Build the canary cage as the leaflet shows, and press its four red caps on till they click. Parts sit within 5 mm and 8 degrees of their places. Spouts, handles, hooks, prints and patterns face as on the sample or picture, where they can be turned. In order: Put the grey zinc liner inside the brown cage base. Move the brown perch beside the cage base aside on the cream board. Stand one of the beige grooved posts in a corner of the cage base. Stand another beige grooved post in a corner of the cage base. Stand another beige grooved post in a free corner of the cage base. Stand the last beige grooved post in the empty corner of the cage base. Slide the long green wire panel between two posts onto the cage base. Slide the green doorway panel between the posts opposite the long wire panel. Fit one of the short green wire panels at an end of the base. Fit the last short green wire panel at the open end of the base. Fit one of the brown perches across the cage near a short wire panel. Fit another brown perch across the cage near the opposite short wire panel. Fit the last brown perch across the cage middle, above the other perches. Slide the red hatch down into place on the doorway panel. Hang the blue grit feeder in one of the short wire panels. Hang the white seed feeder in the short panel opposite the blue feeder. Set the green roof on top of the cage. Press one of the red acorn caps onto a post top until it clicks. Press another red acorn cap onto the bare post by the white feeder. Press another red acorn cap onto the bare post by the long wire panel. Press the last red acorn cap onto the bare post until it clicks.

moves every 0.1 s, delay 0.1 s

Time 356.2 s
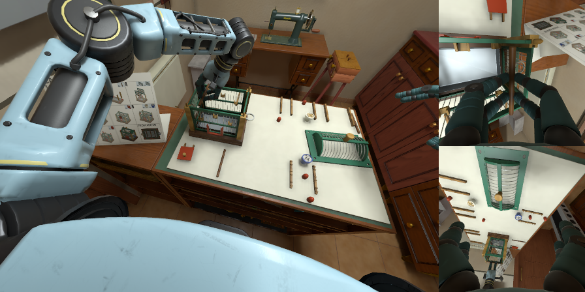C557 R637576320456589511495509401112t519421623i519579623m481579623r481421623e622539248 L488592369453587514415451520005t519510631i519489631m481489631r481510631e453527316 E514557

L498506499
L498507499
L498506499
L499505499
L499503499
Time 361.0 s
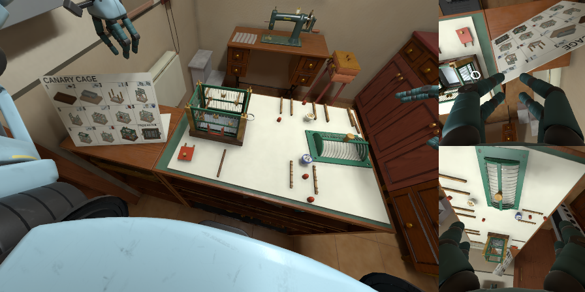C557 R637576320456589511495509401112t519421623i519579623m481579623r481421623e623539248 L427554374495600501409495542023t519519631i519481631m481481631r481520632e410520302 E514557

L493496499
hold
hold
hold
E498500
E484500
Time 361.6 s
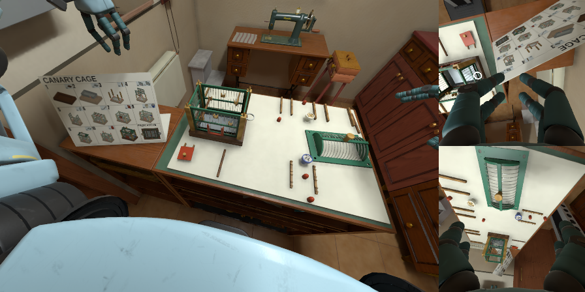C557 R637576320456589511495509401112t519421623i519579623m481579623r481421623e622539248 L424553374499600500410499544023t519519631i519481631m481481631r481520632e410520302 E514557

E458500
E426500
E394500
E369500
E353500
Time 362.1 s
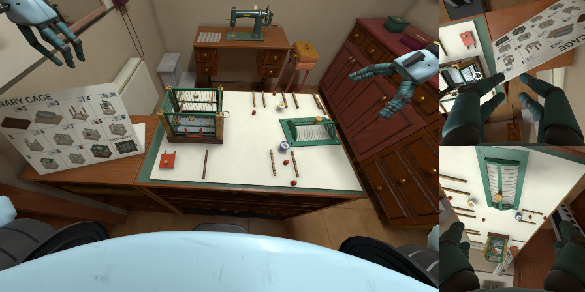C557 R610576352455589499521509403112t519421623i519579623m481579623r481421623e614539279 L390553350499600499402499519023t519519631i519481631m481481631r481520632e395520276 E499557

E349500
E356500
L500500498501500500500 E375500
E403500
E438500
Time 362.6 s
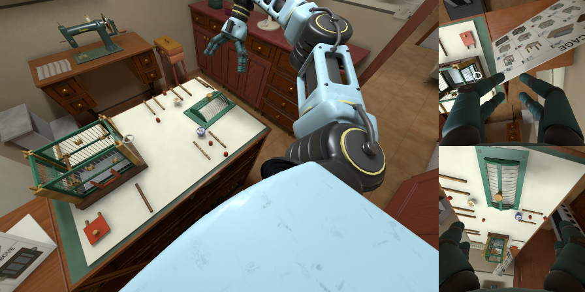C557 R497576394468589468583509445112t519421623i519579623m481579623r481421623e550539345 L340553239500600499416499445023t519519631i519481631m481481631r481520632e395520190 E455557

hold
hold
hold
hold
hold
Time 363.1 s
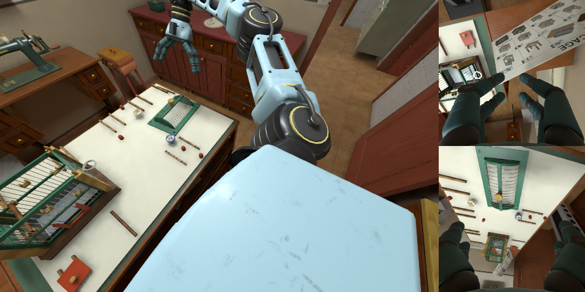C557 R462576389476589462593509464112t519421623i519579623m481579623r481421623e525539353 L343553204500600499430499429023t519519631i519481631m481481631r481520632e407521167 E443557

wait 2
B499498503
B496492509
B491485518
B487477526
B484470534
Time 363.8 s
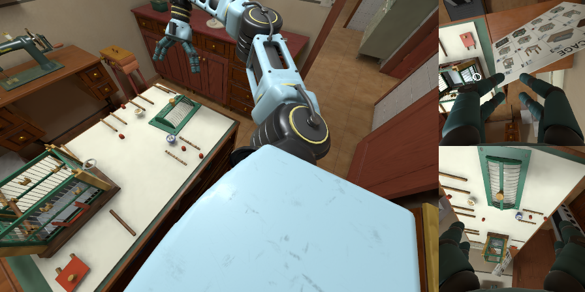C557 R463576389476589462593509464112t519421623i519579623m481579623r481421623e527539353 L343553204500600500430500428023t519519631i519481631m481481631r481520632e408521168 E443557

B481463542
B478458549
B475453555
B473448560
B471443564
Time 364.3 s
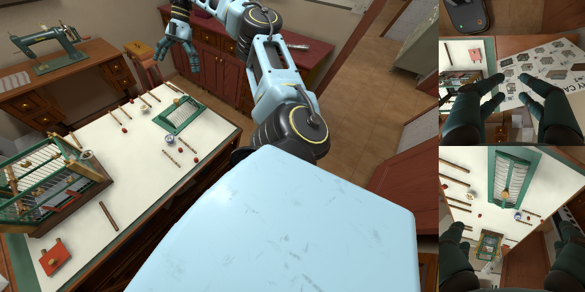C557 R462576389476589462593509464112t519421623i519579623m481579623r481421623e526539353 L343553204500600500430500429023t519519631i519481631m481481631r481520632e407521167 E442557

B470440568
B469438571
B469437572
B469437573
B469437572
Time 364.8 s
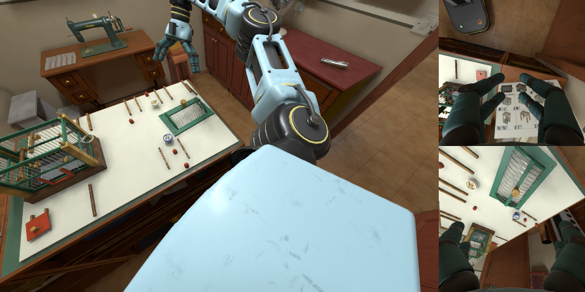C557 R462576389476589462593509464112t519421623i519579623m481579623r481421623e525539353 L343553204500600500430499428023t519519631i519481631m481481631r481520632e406521168 E442557

B469438571
B470440568
B472444565
B474448560
B475452555
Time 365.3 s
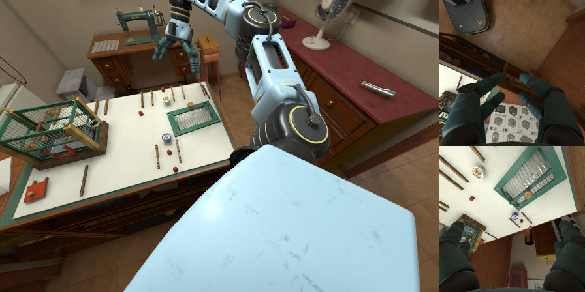C557 R462576389476589462593509464112t519421623i519579623m481579623r481421623e524539353 L343553204499600500430499428023t519519631i519481631m481481631r481520632e406521168 E442557

L499501499 B478458549
B481464542
B484471534
B487477526
B491484518
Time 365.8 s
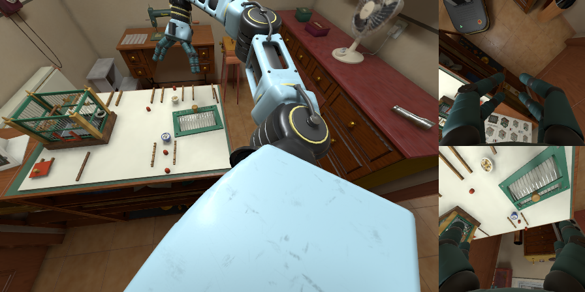C557 R462576389476589462593509464112t519421623i519579623m481579623r481421623e524539352 L343553204499600499430499428023t519519631i519481631m481481631r481520632e406521167 E442557

B496492510
hold
hold
hold
hold
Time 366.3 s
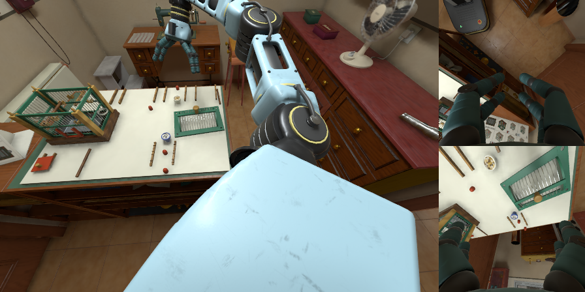C557 R462576389476589462593509464112t519421623i519579623m481579623r481421623e525539352 L343553204500600499430499428023t519519631i519481631m481481631r481520632e407521167 E442557

hold
hold
hold
hold
hold
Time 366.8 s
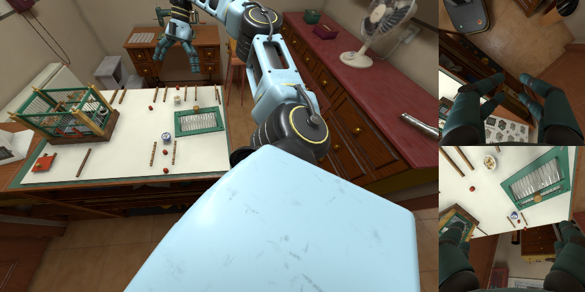C557 R462576389476589462593509464112t519421623i519579623m481579623r481421623e525539352 L343553204500600499430499428023t519519631i519481631m481481631r481520632e406521167 E442557

hold
hold
R507502507500507500500
R514508516500514500500
R523522527499523499500
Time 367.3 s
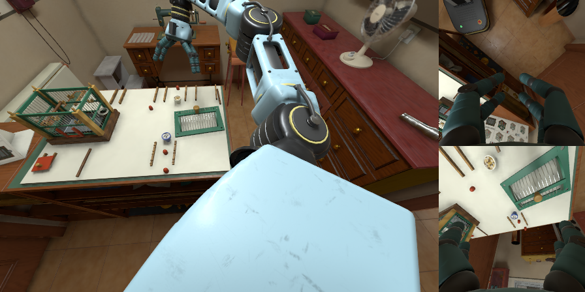C557 R462576389476589462592509462112t519421623i519579623m481579623r481421623e525539353 L343553204500600500430499428023t519519631i519481631m481481631r481520632e407521167 E442557

R531536534499529498500
R537547537498533497500
R540552537499535497500
R543553536499535496500
R545553534499534495500
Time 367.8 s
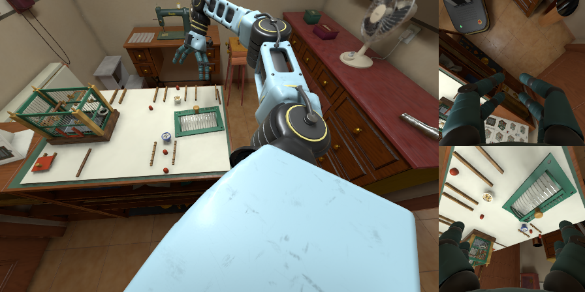C557 R473590402465589471572506431112t519421623i519579623m481579623r481421623e534544353 L343553204500600500430499428023t519519631i519481631m481481631r481520632e407521167 E442557

R547553532500533494500
R548553530500533494500
R546552527500531493500
R543549524501528493500
R533541518501522494500
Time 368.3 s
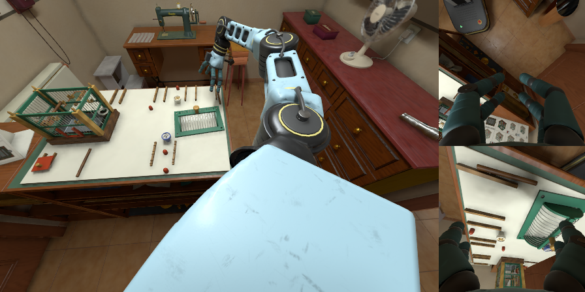C557 R491611416463592487534500406112t519421623i519579623m481579623r481421623e541551353 L343553204500600500430499428023t519519631i519481631m481481631r481520632e407521167 E442557

R523532512501515496500
R513522506501509497500
R507514503501506498500
R504508501
hold
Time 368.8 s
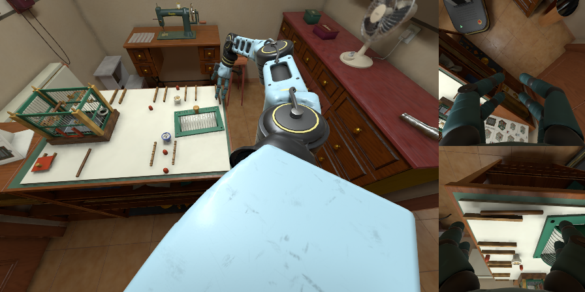C557 R500624421466594495513500401112t519421623i519579623m481579623r481421623e541555352 L343553204500600499430499428023t519519631i519481631m481481631r481520632e407521167 E442557

hold
hold
hold
R499508498500500502500
R498515498500499504500
R496520497500499504500
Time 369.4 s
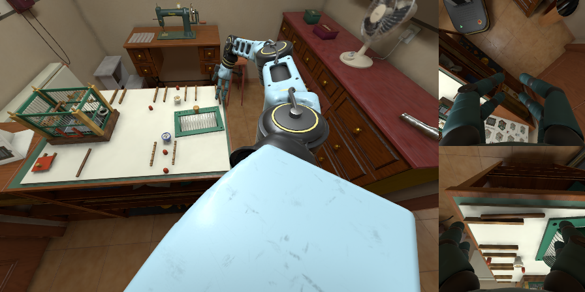C557 R500626422466594496512500401112t519421623i519579623m481579623r481421623e541556352 L343553204500600499430499428023t519519631i519481631m481481631r481520632e407521167 E442557

R495519498500499503500
R494516498
R495512498
R497508498
hold
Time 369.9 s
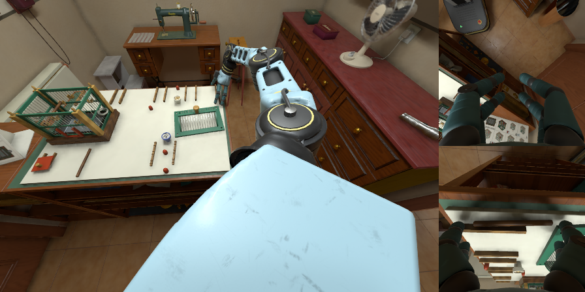C557 R498633421462593495513500401112t519421623i519579623m481579623r481421623e537560352 L343553204500600499430499429023t519519631i519481631m481481631r481520632e407521167 E442557

hold
hold
hold
Rt500512507i500489507m500489507r500511507
R501498498
Rt500511507i500489507m500489507r500511507
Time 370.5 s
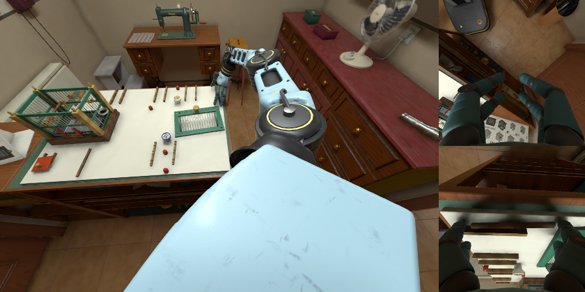C557 R498634421462593495513500401112t519425626i519575625m481575625r481425625e536561352 L343553204500600499430499428023t519519631i519481631m481481631r481520632e407521167 E442557

Rt500501501i500497502m500498501r500502501
Rt500504502i500492503m500495502r500505502
Rt500508503i500487505m500491503r500510503
Rt500509503m500490503
Rt500514505i500483506m500487504r500513504
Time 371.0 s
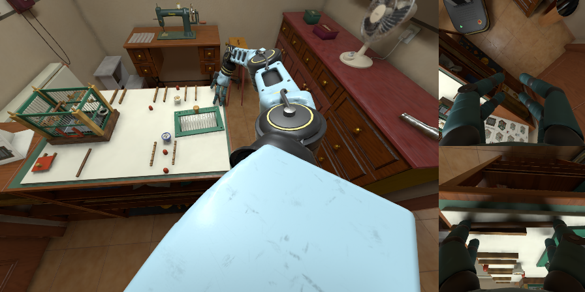C557 R498634421463593495513500401112t519429628i519571628m481564631r481436631e536560353 L343553204500600499430499428023t519519631i519481631m481481631r481520632e406521168 E442557

R500499499i500483506r500510503
R501495499t500512505
R503490499i500482506m500496501
R504482499
R504477499
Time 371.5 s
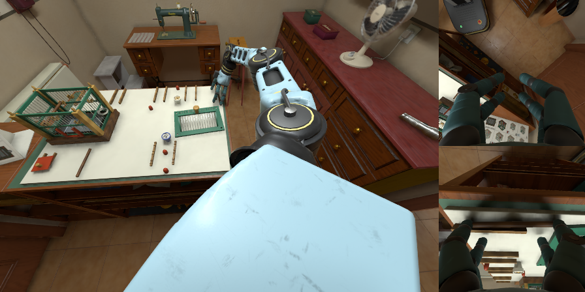C557 R498632421463593495513500401112t519431630i519571628m481553634r481447634e537560352 L343553204500600499430499428023t519519631i519481631m481481631r481520632e407521167 E442557

R503480499
hold
Rt500510503i500483506m500501500r500499500
hold
Rt500509503i500484506m500502500
